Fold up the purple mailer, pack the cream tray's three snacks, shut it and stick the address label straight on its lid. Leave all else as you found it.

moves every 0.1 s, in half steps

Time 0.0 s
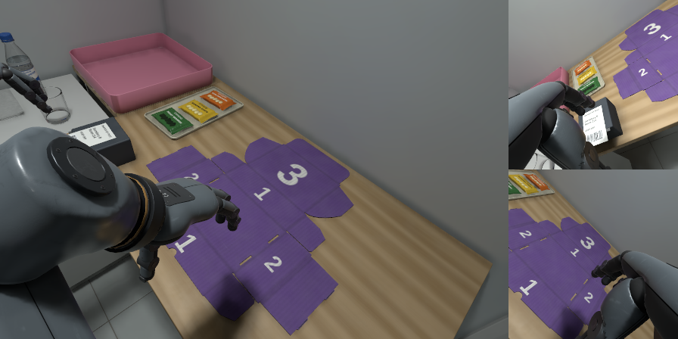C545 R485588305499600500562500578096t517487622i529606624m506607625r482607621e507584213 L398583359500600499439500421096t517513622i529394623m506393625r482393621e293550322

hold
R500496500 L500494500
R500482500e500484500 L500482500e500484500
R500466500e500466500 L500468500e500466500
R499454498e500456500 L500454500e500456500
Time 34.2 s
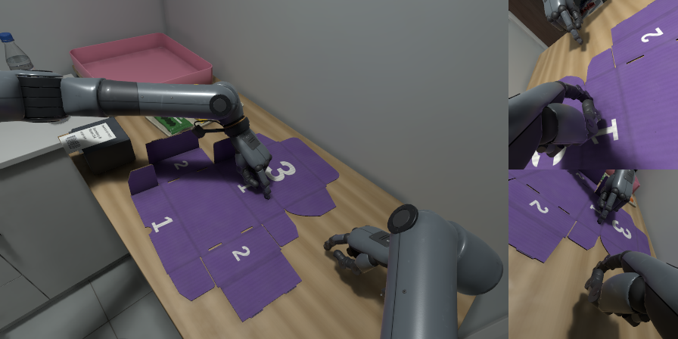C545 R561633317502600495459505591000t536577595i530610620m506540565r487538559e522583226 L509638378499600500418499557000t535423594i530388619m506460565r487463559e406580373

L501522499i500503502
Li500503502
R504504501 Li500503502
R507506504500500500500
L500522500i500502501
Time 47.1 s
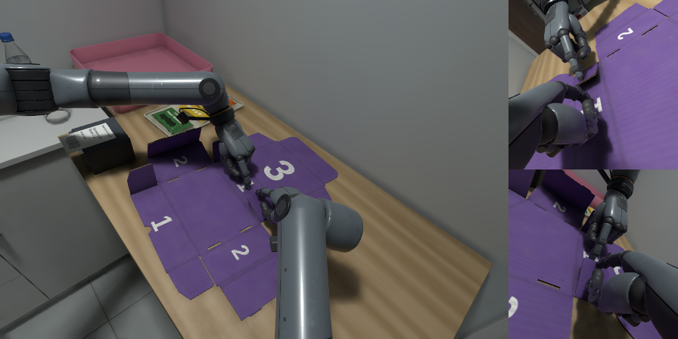C545 R523639349488598516472482594000t536577595i531621616m506540565r487538559e514596233 L499638386500600500425500566000t535423594i529390621m506460565r487463559e400579376

R497524508493500496500i499495503
Ri499495503
Ri499494503
R501506501i499493503 L497522500i500502501
Ri499493503
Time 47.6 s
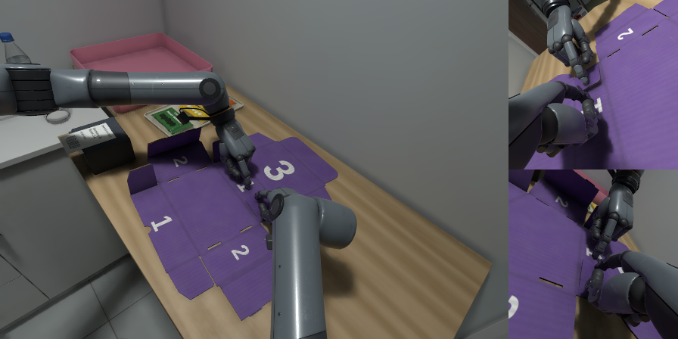C545 R523640349490599514472484594000t536577595i530616618m506540565r487538559e514596235 L499638386500600500425500566000t535423594i529391621m506460565r487463559e400579376

R503500500i499492504
R509466494493500496500i499491504 Li500502501
R513426487489500494500i499491503e530462496 L500520497
R514408477489498494500 L500512497
R513416468490496493500i500501499 L500502497
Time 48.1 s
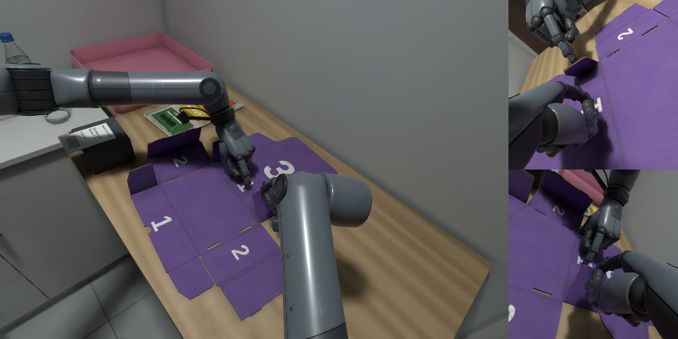C545 R525625345494600507470491595000t536577595i529606622m506540565r487538559e518590233 L499637386499600500425499566000t535423594i529391621m506460565r487463559e400579376

R507444448493492496500i500504499 L499486499e499484507
R495472429496488499500 L493472496504502504500e491480511
R482496417497486497500i500502499 L469470480i500499500
R472512415497482497500 L441484460501504501500i500498499
R465520416496482499500 L424494452501506501500
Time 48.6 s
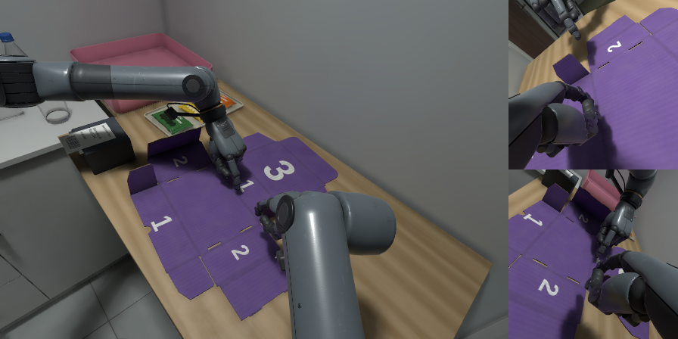C545 R523620327497600504460495592000t536577595i529610621m506540565r487538559e519585217 L492633382497600502427496568000t535423594i529391621m506460565r487463559e392577379

R465522419496486499500 L417500448500506500500
R463524424496488499500 L417502445499506501500
R462526428496490499500 L418500443499506501500e418488500
R461528429494492497500 L418500443499506501500e419480498
R459528433494494497500 L420502445499506501500
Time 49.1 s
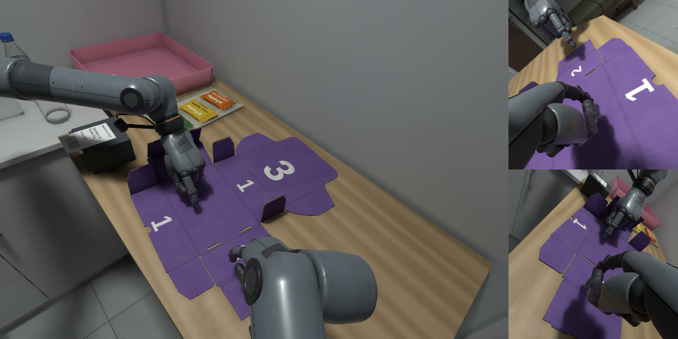C545 R511628304499600500450500587000t536577595i530610620m506540565r487538559e514580199 L467632365497600503431496572000t535423594i529390621m506460565r487463559e368575380

R456528439493496496500 L424504449499506501500
R456528445493498496500 L434506456499504501500
R465524459494498497500 L461516474
R476516473496498499500 L486528491
R490508487497500500500 L500532500
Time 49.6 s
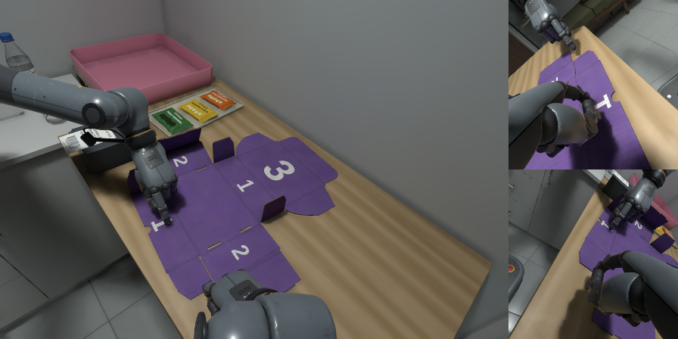C545 R502633293502600495448505585000t536577595i530610620m506540565r487538559e508576188 L455636358497600503432496574000t535423594i529390621m506460565r487463559e356572377

L503530500
L500522500
hold
hold
R501502501 Li500503502
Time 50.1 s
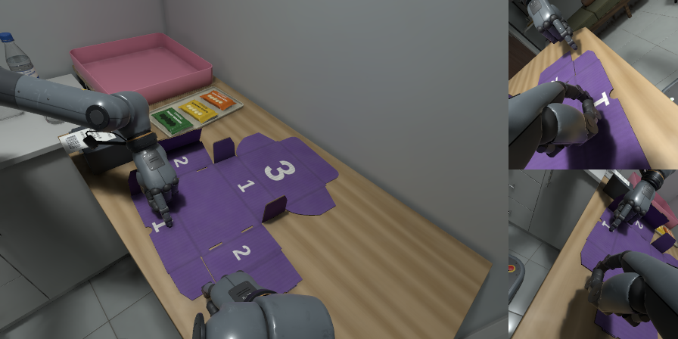C545 R502633293502600495449506586000t536577595i530610620m506540565r487538559e508575188 L456638358499600500432499574000t535423594i530388620m506460565r487463559e356574377

R501504501 Li500504502
R503522503500498500500
R504538504
R500530508 L497516500506502506500i500504502
R496514513 Li500504502
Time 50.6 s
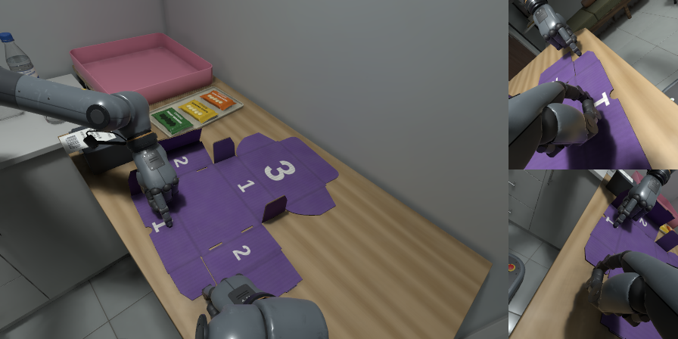C545 R502639294502600495448505585000t536577595i530610620m506540565r487538559e508579189 L456638358499600500433500574000t535423594i530388620m506460565r487463559e356574377

R494508511
R494508511 Li500505501
Ri500501500 L497518500506500506500
R499508504499500501500i500504499
R500506503508500509500i501505499
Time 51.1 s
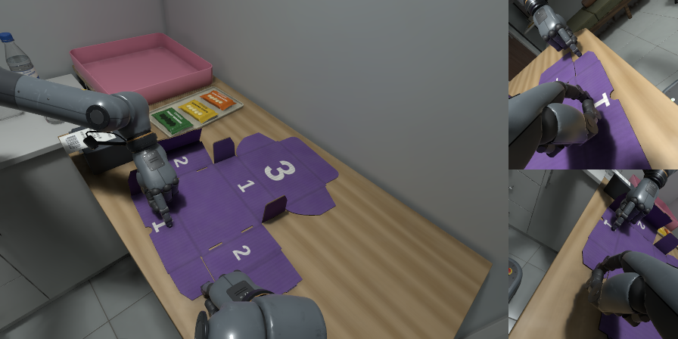C545 R500639296499600498447502585000t536577595i529604622m506540565r487538559e508580190 L456638357500600500433500574000t535423594i530389620m506460565r487463559e356574377

R500504500520500514500i501507498 Li499505502
R499498501528500517500i501507498
R499496504531500520500
R496496507530500521500i501508497 L497516500i499506503
R493494513528500520500i501510497
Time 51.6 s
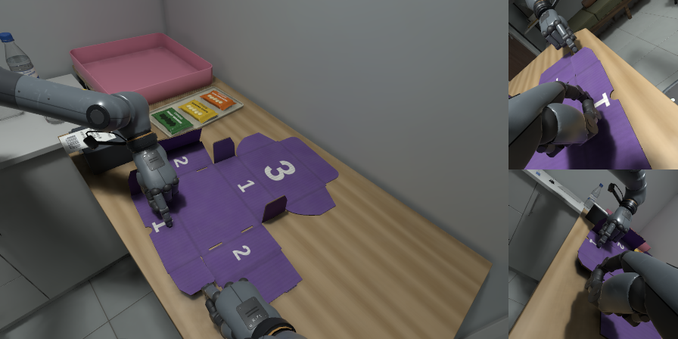C545 R500638297482596524450471581000t536577595i529602623m506540565r487538559e501582184 L456638357500600500433500574000t535423594i530390621m506460565r487463559e355574377

R486482523520500514500i501511496
R479472532511502509500i501513496
R472468545i501512495
R470470549500500500500i501510495
R466484556493500496500 Li500505501
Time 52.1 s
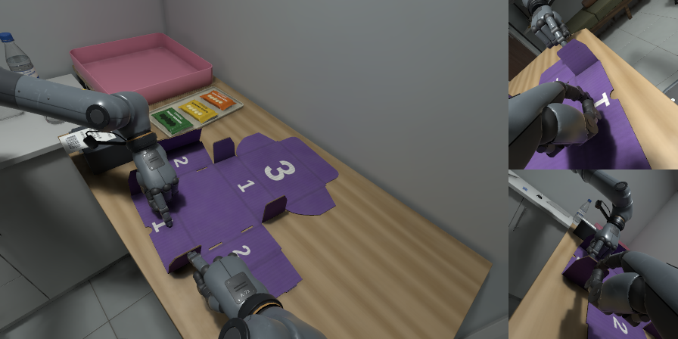C545 R493631307478593530452463579000t536577595i530616618m506540565r487538559e501586187 L456638357500600500433500574000t535423594i530389621m506460565r487463559e355574377

R462498561489500491500i500505498
R460514562486500489500i500501500
R462528558483500489500 Li499506502
R472532542486500489500
R484532527489500491500i500498501
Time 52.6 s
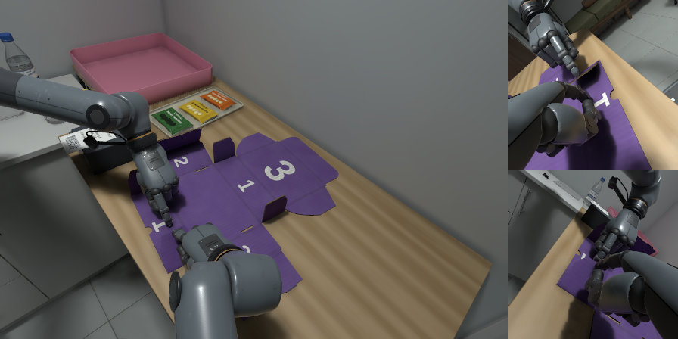C545 R483637321487598516448479583000t536577595i530618617m506540565r487538559e507594204 L456638357500600500433500574000t535423594i530389620m506460565r487463559e356574377

R491528514492502494500i500497501 Li499507503
R497522508i500496501
R500514503499500499500i500496501
R501506501i500496502
Li499507503
Ri499495502
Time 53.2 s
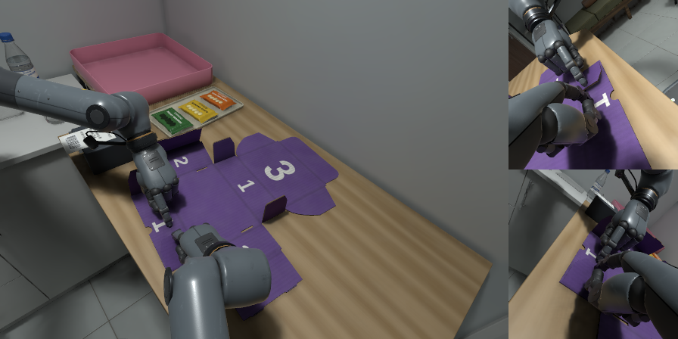C545 R482640322489598514448482584000t536577595i530615619m506540565r487538559e507597208 L456638357500600500433500574000t535423594i530390621m506460565r487463559e356574377

R504498499i499493503
R507462493493500496500i499493503
R513424487489500491500i499493502 Li499506502
R520410480489500491500 L496510501
R527422470490500496500i500501499 L496500501
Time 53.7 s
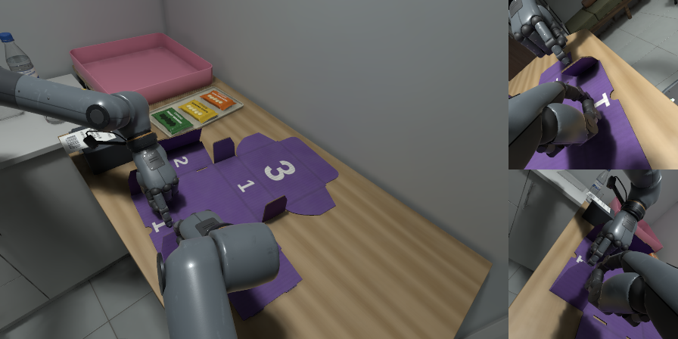C545 R486625318494600508448491585000t536577595i529606621m506540565r487538559e512591208 L456637357499600500433499574000t535423594i530390621m506460565r487463559e355574377

R541442459492500497500i500504499 L497482500
R554466449e503456455 L504468499
R564490442 L533472490504498501500i500500499
R571506441499500499500 L564486479i500496498
R577514441 L584496473i501495498
